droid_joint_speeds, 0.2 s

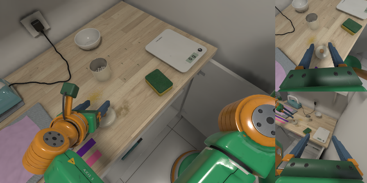R joints 93 40 -27 121 -78 89 20, 317 -19 1268, 41 76 -50, 90 -41 11, 80. L joints 104 140 -88 94 -66 73 -53, 199 492 1024, 69 -4 -72, -7 -100 -1, 50. Torso joints 832. Camera -5 335 1434, 50 7 -86, -1 -100 -9

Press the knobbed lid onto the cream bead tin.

[0.04, -0.02, -0.01, -0.04, 0.01, 0.02, 0.00, 0.00, -0.11, 0.35, -0.41, 0.19, 0.02, -0.50, -0.07, 0.37, -0.009]
